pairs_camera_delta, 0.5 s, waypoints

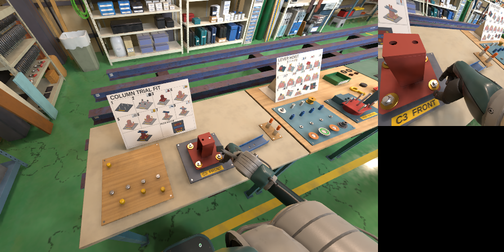R 166 151 712, -32 51 80, 38 -70 60, 17, tips 15 24 125, 15 69 125, 6 43 74, -10 41 66, -21 39 59. Base. Head -20 49. Camera 1557, 0 -65 -76

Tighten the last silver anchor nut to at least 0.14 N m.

position x=-15 y=-11 z=+8 rotation rx=-0.1 ry=+0.0 rz=+0.0 grip=+1 thumb thumb_x=+1 thumb_y=+1 thumb_z=-1 index index_x=+0 index_y=+1 index_z=+0 middle middle_x=+0 middle_y=+0 middle_z=+0 ring ring_x=+0 ring_y=-1 ring_z=-1 little little_x=+0 little_y=+0 little_z=+0
